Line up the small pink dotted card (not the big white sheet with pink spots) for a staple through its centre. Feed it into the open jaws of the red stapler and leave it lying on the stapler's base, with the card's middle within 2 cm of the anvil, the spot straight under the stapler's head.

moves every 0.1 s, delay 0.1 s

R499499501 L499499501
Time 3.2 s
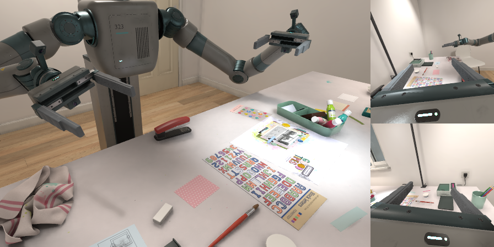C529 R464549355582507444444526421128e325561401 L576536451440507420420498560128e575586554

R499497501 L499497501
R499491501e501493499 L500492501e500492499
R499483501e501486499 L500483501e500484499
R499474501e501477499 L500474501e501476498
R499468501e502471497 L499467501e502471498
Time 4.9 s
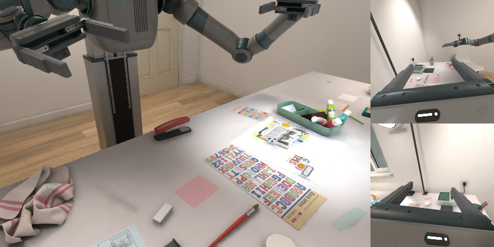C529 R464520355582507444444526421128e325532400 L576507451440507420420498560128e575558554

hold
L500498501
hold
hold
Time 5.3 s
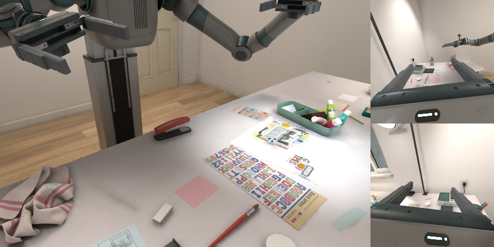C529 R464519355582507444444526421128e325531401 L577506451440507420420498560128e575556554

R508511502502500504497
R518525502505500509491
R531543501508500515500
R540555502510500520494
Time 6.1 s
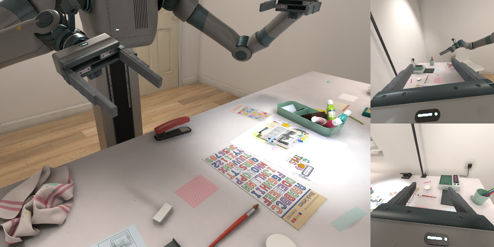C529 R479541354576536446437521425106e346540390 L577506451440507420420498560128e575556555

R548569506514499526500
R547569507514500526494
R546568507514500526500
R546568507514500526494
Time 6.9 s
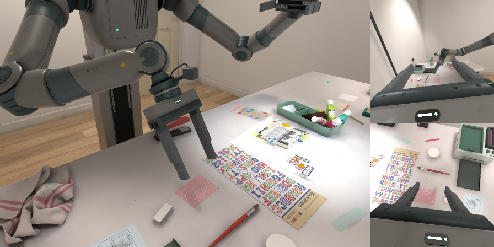C529 R510587357541585466430506429085e400549383 L577506451440507420420498560128e575556555

R519530504506500512500
hold
hold
hold
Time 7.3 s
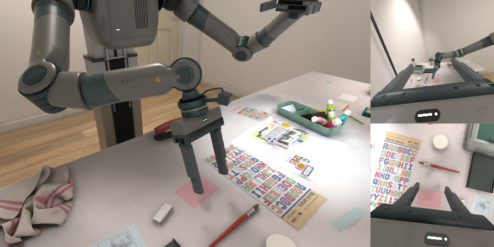C529 R519599359526593474429500429085e417549386 L577506451440507420420498560128e575556555

hold
hold
hold
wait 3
R498506502500501500460 L479505500502498507492
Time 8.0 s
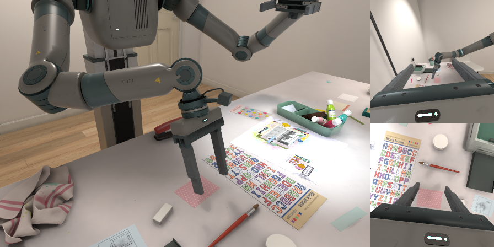C529 R519599359525593474429500429085e418549386 L577506451440507420420498560128e575556555

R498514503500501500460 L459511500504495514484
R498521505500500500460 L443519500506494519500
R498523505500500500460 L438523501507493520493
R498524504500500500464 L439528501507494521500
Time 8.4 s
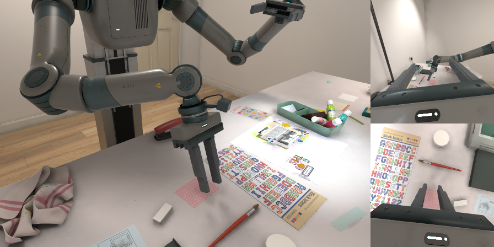C529 R519604359525593474429500430021e418550387 L565510451444503417418484555105e570562560

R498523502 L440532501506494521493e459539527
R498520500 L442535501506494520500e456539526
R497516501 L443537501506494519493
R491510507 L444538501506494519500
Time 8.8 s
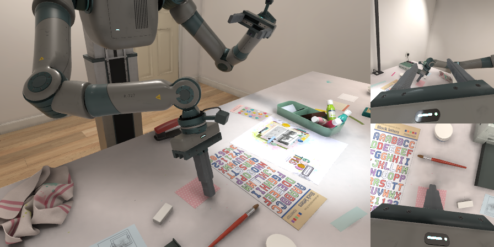C529 R518611360525593474429500430000e417554389 L546521451450497413420461547091e557575570

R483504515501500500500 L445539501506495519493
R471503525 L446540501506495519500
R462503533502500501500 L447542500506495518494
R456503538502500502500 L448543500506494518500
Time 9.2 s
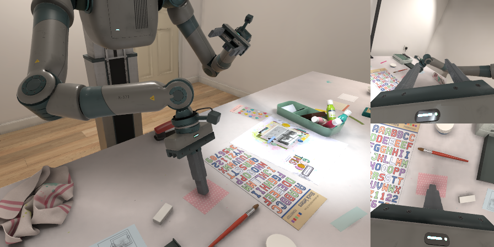C529 R515612364525593475429500430000e413556389 L531533452456494410427444539084e542585579

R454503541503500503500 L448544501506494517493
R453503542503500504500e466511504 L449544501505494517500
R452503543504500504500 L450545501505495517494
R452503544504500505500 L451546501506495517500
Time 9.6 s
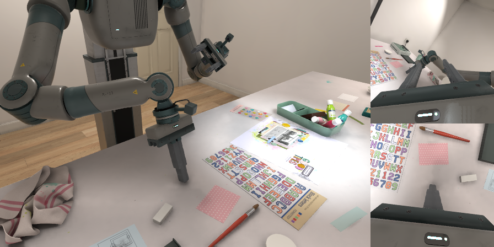C529 R502613375525594475429500430000e401559389 L515547452464492407437428531071e520594586

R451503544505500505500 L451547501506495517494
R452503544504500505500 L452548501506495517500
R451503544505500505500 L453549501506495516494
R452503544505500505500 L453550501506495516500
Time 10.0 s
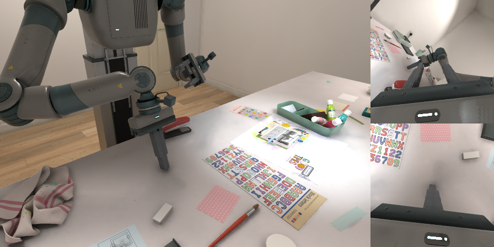C529 R486613390522595478429500430000e389561391 L498564452472491404453415522053e495597592

R452503543505500505500e471506507 L454550501506495516494
R452503544505500506500e473506507 L454551501506495516500
R452503543505499506500e474506509 L454551501506495516494
R458503538505500505500 L454551501506495516500
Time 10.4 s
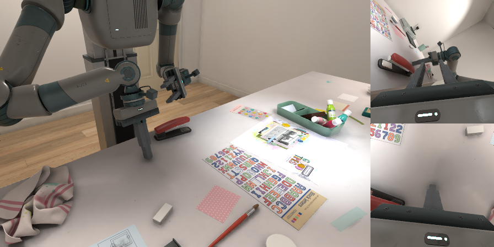C529 R472613403519596481429500430000e379563393 L483581452479493402468406514041e473595597

R467503531 L457549502505495515500
R478503521503500504500 L469536502504496511500
L483520502
L493507501
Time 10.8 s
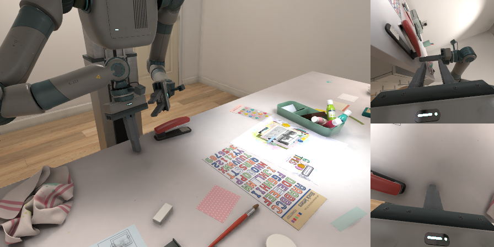C529 R462613411518597483429500430000e372564395 L470595452485495401482402507041e459591600

hold
hold
hold
hold
hold
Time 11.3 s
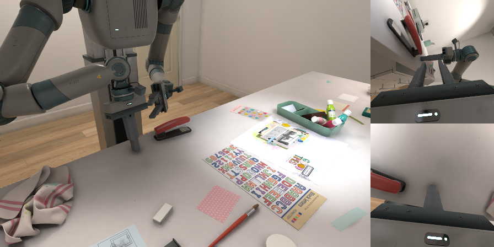C529 R462613412516597484429500430000e373564395 L469596452485496401483402506041e457590600

L501499502
hold
hold
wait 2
R503492499501500500500
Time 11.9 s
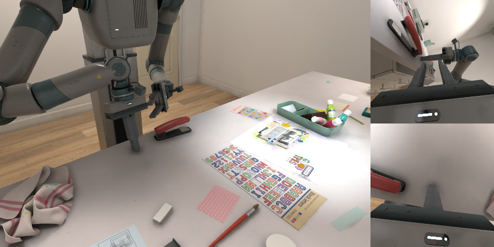C529 R462613412516597484429500430000e373564395 L470596452485496401483402506041e457590601

R509481493
R522469481499500499500
R534464470498500498500 L500499501
R547469459497500498500
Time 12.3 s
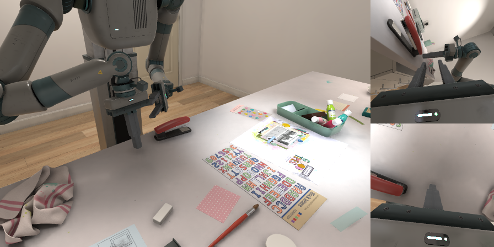C529 R465607409516597484429500430000e376562393 L469596452485496401483402506041e457590601

R557476451497500497500e543487487
R566485444496500496500e547489490
R570492440496500496500e549490493
R573498437495500495500e550490495
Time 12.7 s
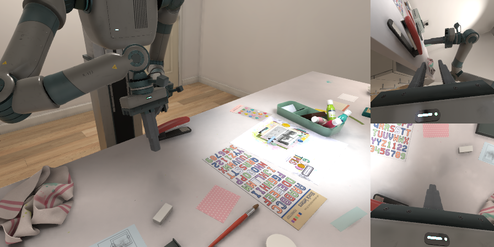C529 R483600393519596481429500430000e389558388 L470596452485496401483402506041e457590601

R574503436495500495500e552490498
R573507436495500495500e554490500
R572509437495500496500e557489503
R568511440496500496500
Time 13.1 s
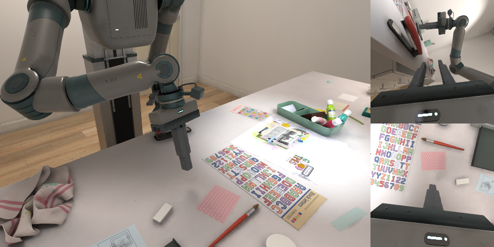C529 R504601374522595478429500430000e406554387 L470596452485496401483402506041e457590601

R564512445496500496500
R554511453
R543508462
R527504476497500498500
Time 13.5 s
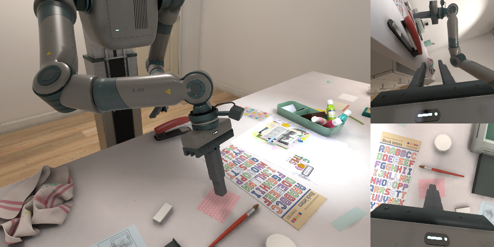C529 R525605356525594476429501430000e425550388 L470596452485496401483402506041e457591601

R514502488
hold
R501500499
hold
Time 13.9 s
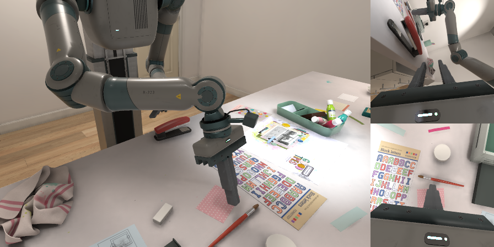C529 R532607350526593474429500430000e432547390 L470596452485496401483402506041e457591601

hold
R500501501 L496501502
R501503501 L492502502501500501497
R501510501 L489504503501500502500e488495500
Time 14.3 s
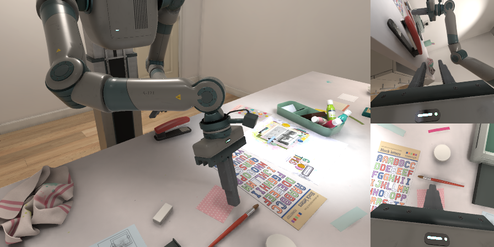C529 R532607349527593473429500430000e432547390 L469596453485496401483402506041e457591601

R500515501 L488505502501499503500e486495499
R499518501 L489506502501499503500
R498515501 L489506502501499503500
R492509507 L489507502501499503500
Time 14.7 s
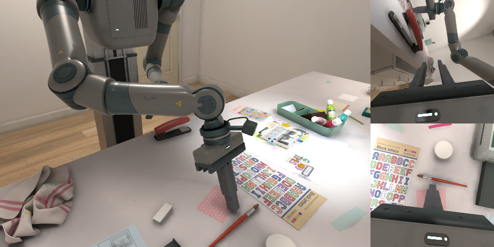C529 R532611350526593473429500430000e433549391 L466598453486497401486401505038e453589601

R483505515500500501500 L489507502
R471505526 L489508501501499502500
R461505534502500502500 L490508501501499502497
R454505538502500502500 L490509501501499503500
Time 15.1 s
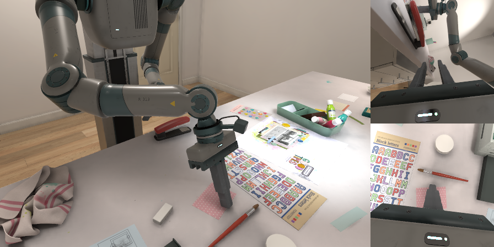C529 R527612354527592473429500430000e428551391 L462600453487498401489401504038e450588601

R451505540 L490509501
R451506541503500503500 L490509501501500503500
R451506542503500504500e458515501 L491509501501500503500
R451506543504500504500e460514502 L492509500
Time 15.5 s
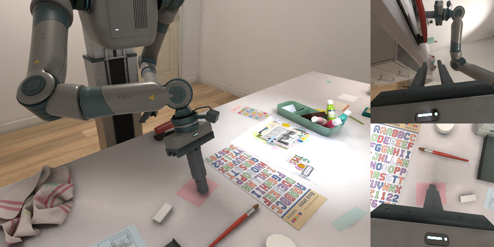C529 R513612366526593474429500430000e413556389 L459603454488498401492400503035e446586601

R451506543504499504500e462512503 L492510500501499502497
R450506543504500505500e463510503 L492510500501499502500
R450506543504500505500e464509504 L492510500501499503500e496499498
R450506542504500505500 L492510500e500501499
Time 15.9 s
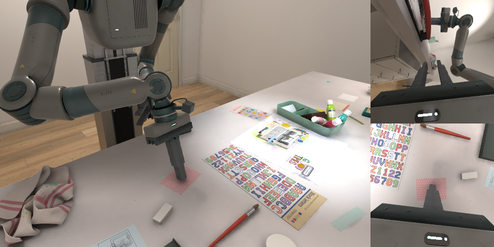C529 R498613379524594476429500430000e400560390 L457606453489499401494400502032e443586600

R453506541504500505500 L492510500500499502500e504502500
R465506530 Le510504502
R479506519503500503500 L497504501500500501500e518505505
R489506510 L499501501e523507506
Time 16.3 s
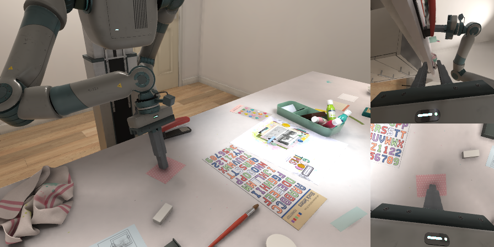C529 R487613389522595478429500430000e389562391 L455609453490499401497400501032e444586600

R485506514503500503500 L499503500501500501500e519505504
R472506524503500503500 L496506500501500501497e509503501
R464506531503500504500 L494508499501499502500e499501498
R465506530 L493510499501499502500e493500495
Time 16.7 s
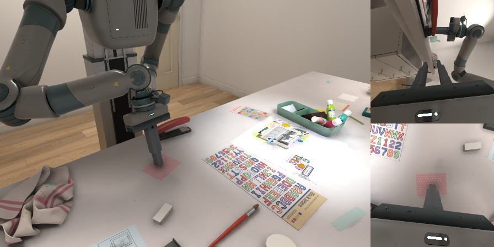C529 R481613394520596480428500430000e386562391 L454611453490500401498400501029e449588601

R474506522 L495508499
hold
L499502500
hold
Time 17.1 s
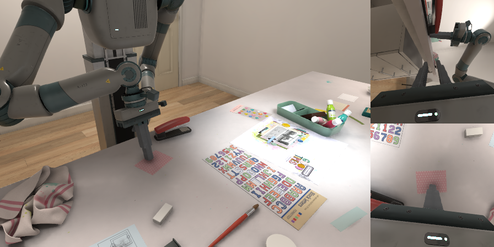C529 R474613400519596480428500430000e381563393 L452613453491500400499400500029e447587600

hold
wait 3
R499500501 L500499499
R503495498 L501499497
R512494490 L501499496
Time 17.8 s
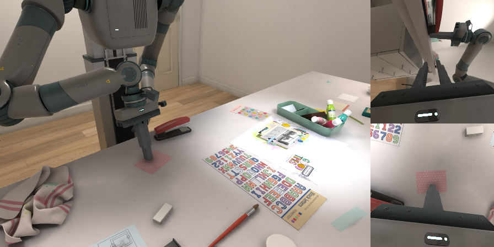C529 R474613400518596481428500430000e381563393 L452613452491500400499400500029e447588600

R522494482499500499500 L502499496
R530496477 L502500496
R531499477498500498500 L502500495
R524504481 L501500495
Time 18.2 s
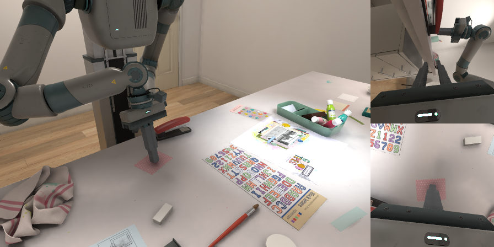C529 R480612394518596481428500430000e385562391 L453613450491500400499400500029e448589598

R515508489 L501499495
R500508500 L500499496
R487505511500499500500 L500499496
R474506523501499501500 L501500495500500501500
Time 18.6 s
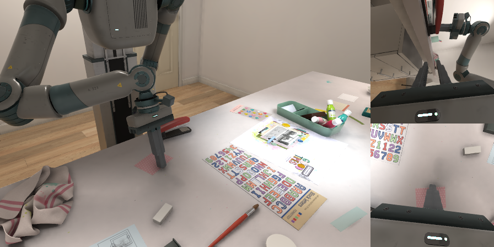C529 R485613391520596480428500430000e389561391 L453613449491500400499400500029e449590597

R462506532502500503500e473507507 L501499494
R456506538503500503500e470508509 L501499495
R453506540503500504500 L500499495
R452506540504500504500 L500500495
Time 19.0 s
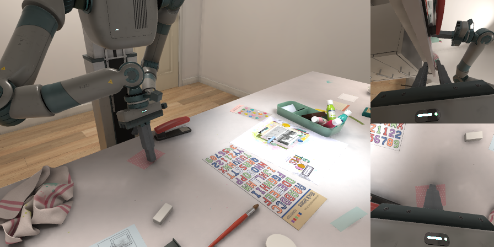C529 R475613399519596480429500430000e382563392 L453613447491500400500400500029e450591595

R452506540504500505500 L500500495
R452506540 L500500495
R453506540503500504500 L500499495
R459506536 L499499495
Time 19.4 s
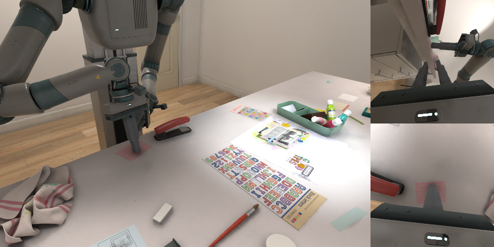C529 R461613411517597483429500430000e372563394 L453613445491500400500400500029e451592594

R467506529 L499499496
R477506520 L499500497
hold
hold
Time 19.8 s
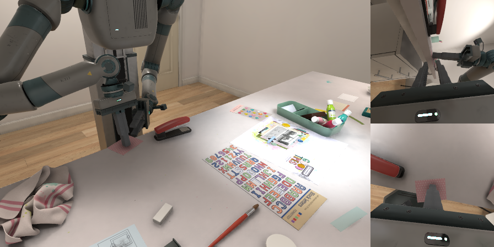C529 R452613419516597483429500430000e365563397 L453613443491500400500400500029e452593593

hold
hold
R496497504 L498499487499500500497
R497487503e503499498 L496498474
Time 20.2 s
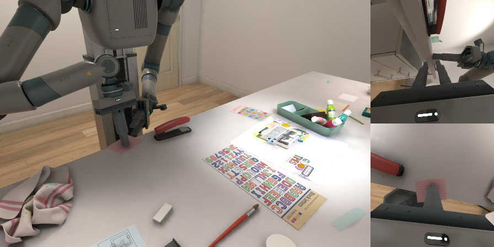C529 R451613419516597484429500430000e365563397 L453614443491500400500400500028e452593592

R502469497e512491490 L495498469
R509455491e520476476 L496499475
R509461492e519475476 L499499486
R505476496
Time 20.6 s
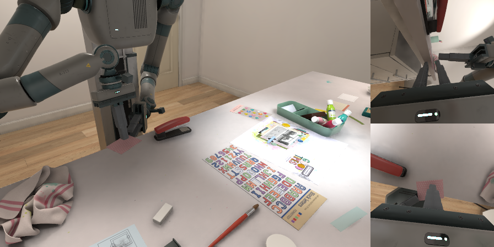C529 R451606419515598485429500430000e367561394 L451613435491499400500400501026e452595585

R501490500
L499499500500500500474
hold
L500500501
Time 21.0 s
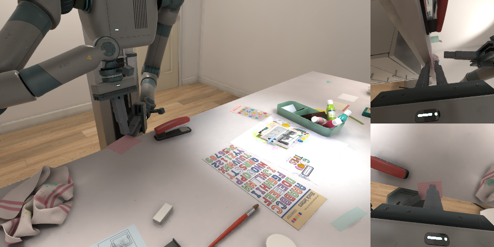C529 R452600417514598485429500430000e371556390 L451613433491499400500400501003e453596583

hold
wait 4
R501499501
R501499502
hold
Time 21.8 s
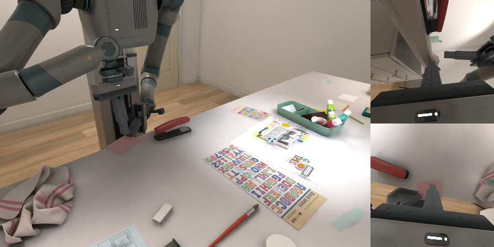C529 R453600417514598485429500430000e371556390 L451613433491500400500400500000e453596583

hold
hold
R515490507e523491489 L494489508
R530481513500500499500e546480479 L491480517501500499500
R543473518e566471474 L500477533502500499500
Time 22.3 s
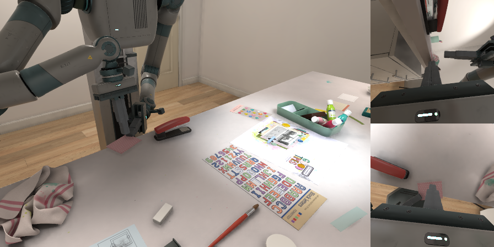C529 R453600418514598485429500430000e372556389 L451613433491499400500400500000e453596584

R544472519e569468477 L515480547503501499500
R532479515e551475485 L529485556503501500500
R517487509 L537488558503501500500
L541490556503501500500
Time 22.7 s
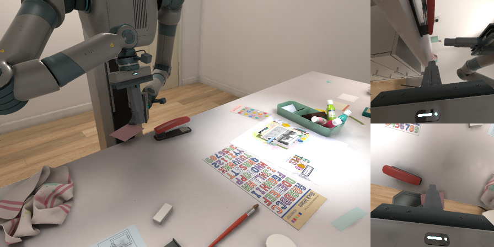C529 R467592423515598485429500430000e393547382 L454607446490503401499400497000e473595597

L544492554503501499500
L547494552503501499500
L551494549503500500500
L553495546503500500500
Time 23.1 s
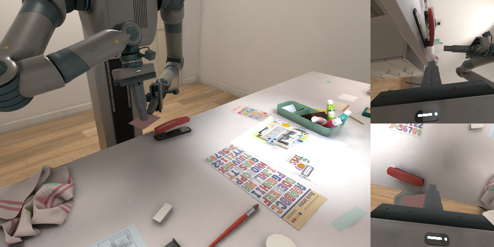C529 R468590423515598485429500430000e395546381 L468604464489507401499400493000e489587613

L556496543503500500500
L559498537503500499500
L561499530504500499500
L559500519
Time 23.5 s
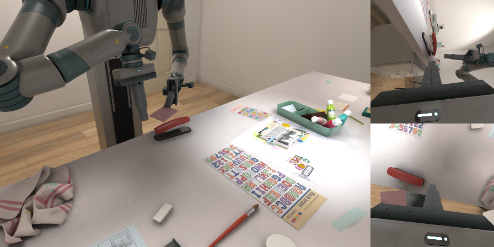C529 R468590424515598485429500430000e395546381 L486603478488511401499401489000e496576627

L553501509
L536501503
hold
L506499500500500500500
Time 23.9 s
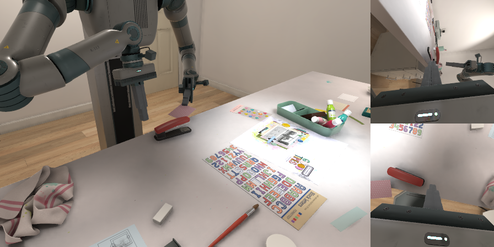C529 R468591424515598485429500430000e395546381 L502604482488514402498401486000e505571630

hold
hold
hold
hold
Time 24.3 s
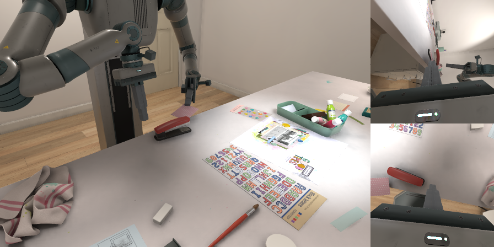C529 R468590424515598485429500430000e395546381 L505604482488514402498401486000e507571630

hold
R499500500 L498500500
hold
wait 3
R499499500 L501501490
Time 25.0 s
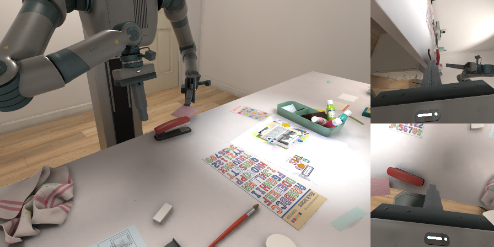C529 R468591423515598485429500430000e395546381 L505604482488514402498401486000e506571630

L503503478
L502504464
L501506456
L499506452
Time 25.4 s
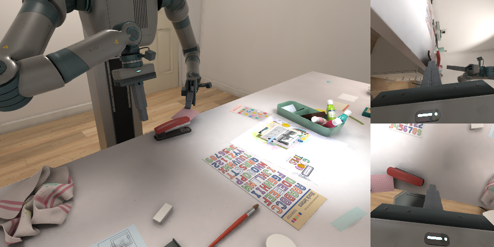C529 R468591423515598485429500430000e395546381 L505605474488514402498401486000e512574625

L498506452
L498505461
L498504472
L499503485
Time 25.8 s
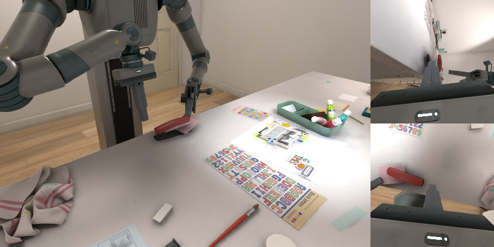C529 R468591423515598485429500430000e395546381 L505607461488514402498401487000e526580609

hold
hold
hold
L499499500
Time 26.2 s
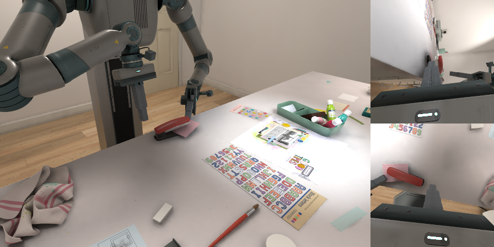C529 R468591423515598485429500430000e395546381 L505608457488514402498401486000e529581605

hold
hold
L501500501
L502501502500500500516
